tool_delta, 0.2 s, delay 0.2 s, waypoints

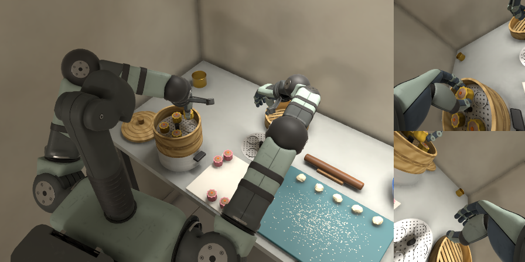R 156 862 931, -8 99 11, -53 -13 83, 30, tips 12 18 104, 18 60 105, 3 61 105, -11 61 102. L -88 825 888, 0 100 0, 3 0 -100, 23, tips 12 -20 104, 20 -55 105, 5 -56 105, -9 -36 49. Base. Camera 1022, -5 72 70, 100 7 0

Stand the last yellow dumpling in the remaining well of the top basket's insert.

R500500500499501499501t500500500i500500500m500500500r500500500 L500501502500500500486t501494499i500503499m500502499r500500500 B500499500
